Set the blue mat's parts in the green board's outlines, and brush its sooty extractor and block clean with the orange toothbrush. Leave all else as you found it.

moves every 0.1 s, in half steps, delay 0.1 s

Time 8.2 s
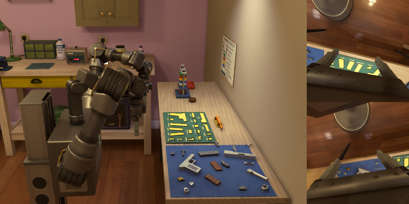C521 R479662592500600500494500600110e463585526 L486670695500600500495500600110e423598708

hold
R500498500 L500498500
R500494500e500494500 L500492500e500494500
R500486500e500486500 L500486500e500486500
R500478500e502478499 L500478500e500478500
R500470500e502470499 L500472500e500470500
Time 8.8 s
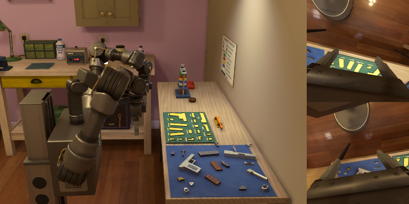C521 R479661592500600500494500600110e463583526 L486668695500600500495500600110e423595708

R500464500e500462500 L500464500e500464500
R500458500e500456500 L499456498e500456500
R499452498e498452501 L499450498e500452500
R499444498e496450500 L499444498e499448496
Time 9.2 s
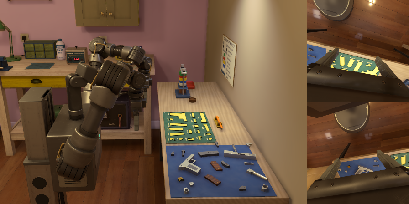C521 R479653592500600500494500600110e463575526 L486661694500600500495500600110e423587708

R499440498e493448498 L500440500e498448494
R500446500e496450500 L500446500e499450496
R500450500e498452501 L500450500e499450498
R500454500e501454502 L500454500e500452500
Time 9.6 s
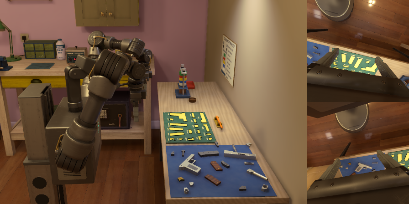C521 R479643592500600500494500600110e462566526 L486650694500600500495500600110e423578707

R500452500e500454500 L500452500e500452500
R500452500e500454500 L500452500e500454500
R500454500e500454500 L500454500e501454502
R500454500e500452500 L500454500e500454500
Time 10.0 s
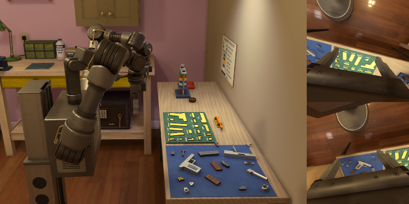C521 R479633592500600500494500600110e462557526 L486640695500600500495500600110e423569707

R500454500e502452499 L500456500e501454502
R499452498e500452500 L500452500e500452500
R499454498e502454499 L499452498e500452500
R499454498e500454500 L499452498e500454500
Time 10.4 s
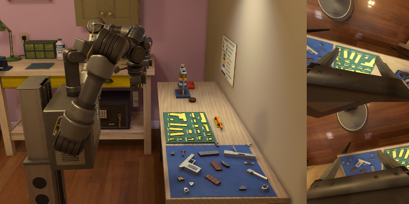C521 R479625592500600500494500600110e462548526 L486632695500600500495500600110e423560707

R500454500e500454500 L499454498e500454500
R500454500e500454500 L500456500e501454502
R498452501e500452500 L500452500e500452500
R498452501e500452500 L500452500e500452500
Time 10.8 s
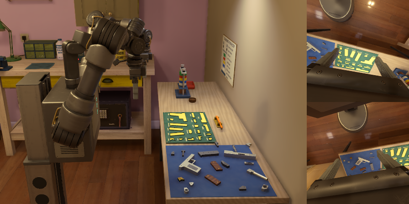C521 R479616592500600500494500600110e462539526 L486624694500600500495500600110e423551708

R500452500e500452500 L500452500e500452500
R500454500e502454499 L500454500e500454500
R500454500e502454499 L500454500e501454502
R500452500e500452500 L500452500e500452500
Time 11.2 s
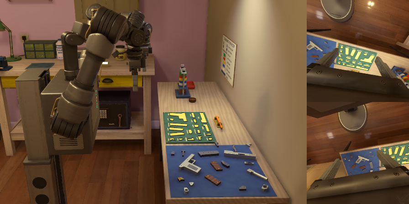C521 R479607592500600500494500600110e462530526 L486615694500600500495500600110e423542707

R500452500e500452500 L500452500e500452500
R499454498e500452500 L500454500e500452500
R499452498e500452500 L499452498e500452500
R499450498e500452500 L499450498e500452500
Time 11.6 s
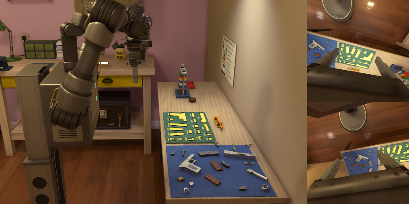C521 R479598592500600500494500600110e462521526 L486606695500600500495500600110e423533708

R500452500e500452500 L500452500e500452500
R500454500e500452500 L500454500e500454500
R500454500e500452500 L498454501e500452500
R500454500e500454500 L498452501e500454500
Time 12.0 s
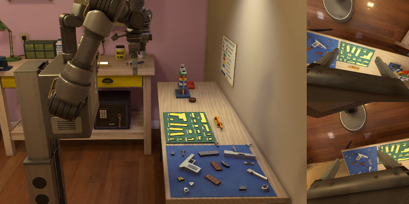C521 R479588592500600500494500600110e462512526 L486596695500600500495500600110e423524708

R500454500e500454500 L500452500e500454500
R500452500e500454500 L499452498e500454500
R500452500e500452500 L499452498e500452500
R499452498e500452500 L500452500e500452500
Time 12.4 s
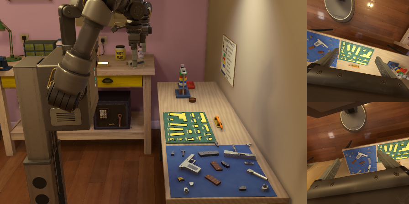C521 R479580592500600500494500600110e462503526 L486588695500600500495500600110e423515708

R499452498e500452500 L500450500e500452500
R499454498e502454499 L500454500e500454500
R500454500e500454500 L500454500e500454500
R500456500e502454499 L500456500e501454502
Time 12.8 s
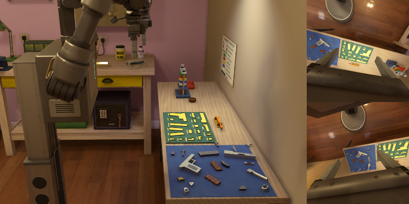C521 R479570592500600500494500600110e462494526 L486578695500600500495500600110e423506708

R500460500e504454500 L500460500e501456504
R500466500e509458501 L499468498e503460507
R500474500e506468500 L500476500e502470506
R500482500e502480499 L500482500e501482502
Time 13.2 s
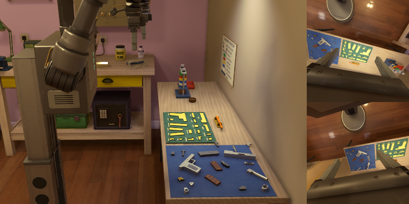C521 R479564592500600500494500600110e463486526 L486572694500600500495500600110e423499709

Re500492500
L499494498
hold
hold
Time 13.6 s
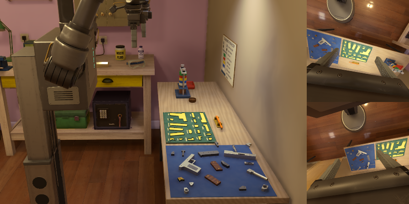C521 R479563592500600500494500600110e464485526 L486570694500600500495500600110e423498709

hold
B500500501
B500500506
R500498500 B500500516
B500500528
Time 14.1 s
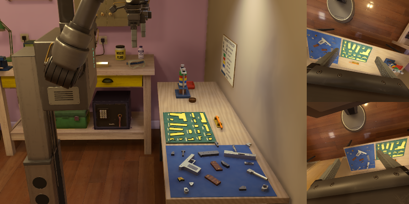C521 R479563593500600500493500600110e465485527 L484570696500600500493500600110e421498709

B500500538
L497500503 B500500548
L497500503 B500500557
R499500503 B500500565
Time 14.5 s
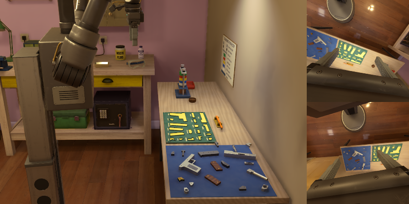C521 R477562604500600500480500598110e471485536 L469570706500600500480500598110e404498711

L496498501 B500500572
B500500577
B500500581
B500500583
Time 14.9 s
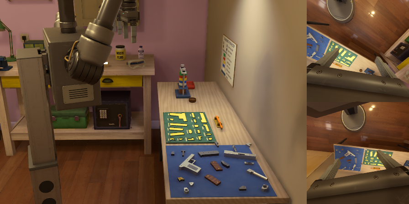C521 R471563620500600500459500591110e479485552 L440570718500600500459500591110e376498708

B500500584
B500500584
R499498498 B500500582
B500500579
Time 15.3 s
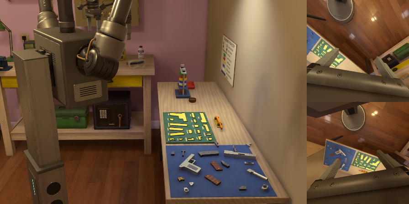C521 R458562637500600500436500577110e484485572 L403570723500600500437500577110e347498699

B500500574
B500500568
B500500560
B500500551
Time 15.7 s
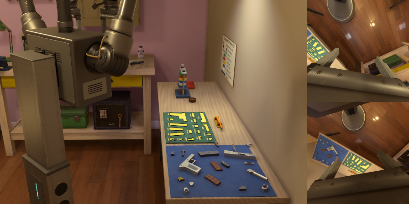C521 R448562646500600500424500565110e485485588 L378570722500600500424500566110e325498686

R504500499 L504500499 B500500541
B500500530
B500500521
R504500499 L504498500
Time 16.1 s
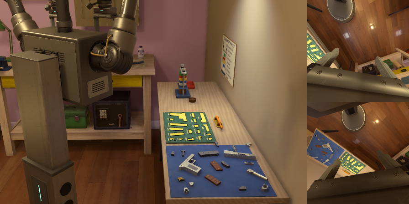C521 R441562650500600500418500558110e484485596 L365570719500600500418500558110e316498678

L504498500 B505500502
B515500500
B528500502
B540500503
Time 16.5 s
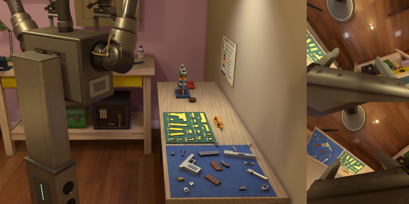C521 R444562653500600501418500557110e487485601 L367569721500600501418500557110e318498682

B550500503
B558500504
B564500505
B568500506
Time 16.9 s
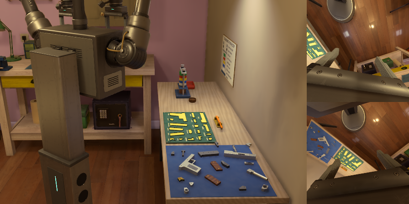C521 R459562677500600500417500556110e500485621 L382570745500600500417500556110e330498700

B569500505
B567500505
B564500505
B559500505
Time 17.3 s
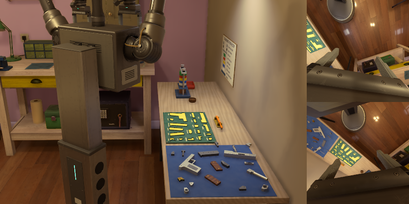C521 R472563698500600500417500555110e515485645 L394570764500600500417500555110e345498722

B552500504
B541500503
R497498493 B529500503
B518500502
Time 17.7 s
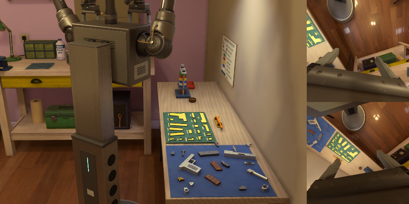C521 R482563715500600500416500554110e525485661 L403570780500600500416500555110e354498736

hold
hold
hold
hold
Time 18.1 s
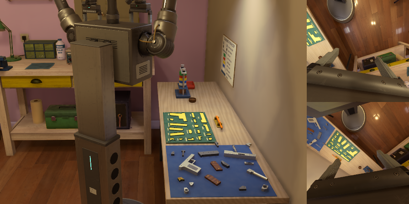C521 R481562714500600500416500554110e526485662 L402570780500600500416500554110e354497737

hold
hold
hold
hold
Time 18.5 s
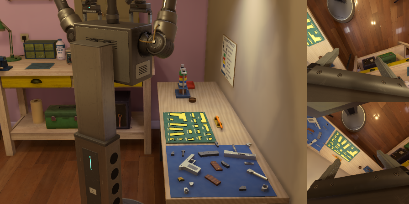C521 R482562714500600500416500554110e526485662 L403570780500600500416500555110e354498738

hold
hold
hold
R506514500500504500460
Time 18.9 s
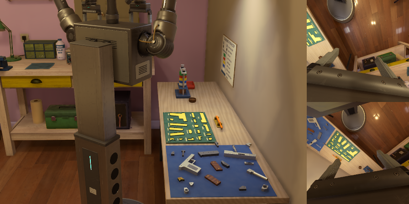C521 R481562714500600500416500554110e526485662 L403570780500600500416500555110e354498738

R511532500500506500460
R518558497500512500460
R526578496500516500460
R535598495500522500460
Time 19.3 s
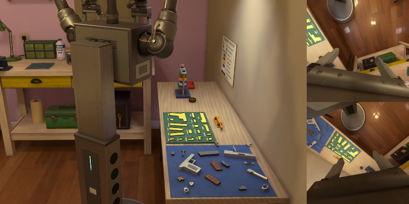C521 R485574714500600500421500561065e531489667 L403570780500600500416500555110e354498738

R539612495500526500472
R540620493500528500500
R540624493500530500500e541556555
R541620490500530500500e537558554
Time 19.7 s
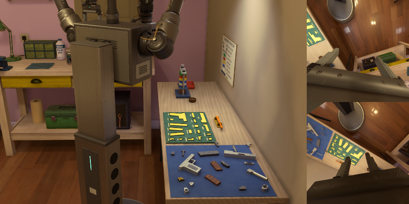C521 R493597713500600500434500575045e540498677 L403570780500600500416500555110e354498738

R541620490500530500500e535562555
R543620489500532500500e537570556
R543620489500532500500e535576555
R545620489500534500500e535582551
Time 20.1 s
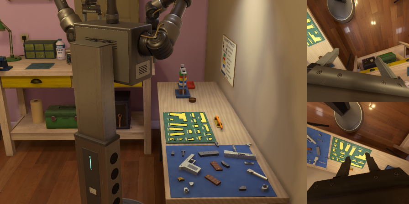C521 R501620711500600499451501587045e546512688 L403570780500600500416500555110e354498738

R544618487502534499500
R546618486502536499500
R547616483502538499500
R549616483500540500500
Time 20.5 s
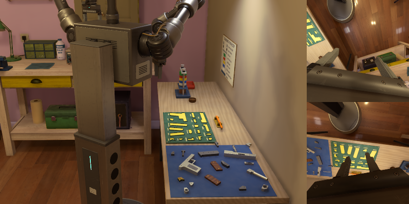C521 R508640709500600500470500595045e553530696 L403570780500600500416500555110e354498737

R551616482500540500500e542602520
R553616481500542500500e554616506
R554614479502546499500e565632489
R554612472502550499500e578646469
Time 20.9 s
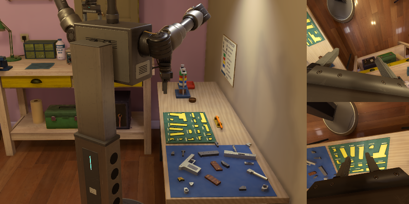C521 R519665705500600500502500600045e564552698 L403570780500600500416500555110e354498738

R557610471502552499500e580646451
R562606467500558500500e573634434
R563604462500562500500e567628420
R565592457500566500500e563608408
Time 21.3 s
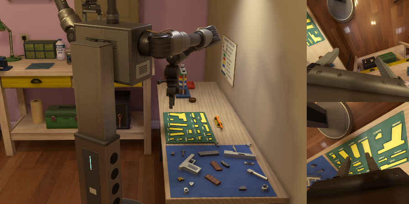C521 R529682699500600500535500594045e578578687 L403570780500600500416500555110e355498737

R567582452500570500500
R567562447502572499500
R564546444501574497500
R559524442502574499500
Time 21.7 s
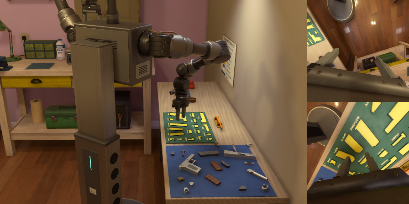C521 R542695690500600500573500568045e588591669 L403570780500600500416500555110e354498737

R554512442500572500500
R551502439500572500500
R550500435500572500500
R547500430500572500500
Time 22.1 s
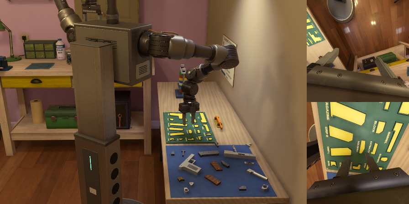C521 R553697677500600500598500521045e595591652 L403570780500600500416500555110e355498737

R545500428500572500500e524504392
R540500426500572500500
R538498422500572500500
R536498421500572500500
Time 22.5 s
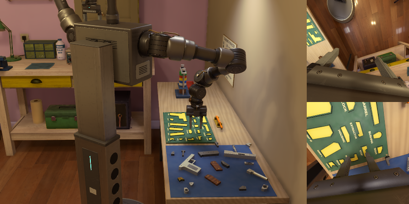C521 R560697664500600500598500479045e600591632 L403570780500600500416500555110e355498737

R532500418500572500500
R529500415500574500500
R525502411500572500500
R522502409500572500500
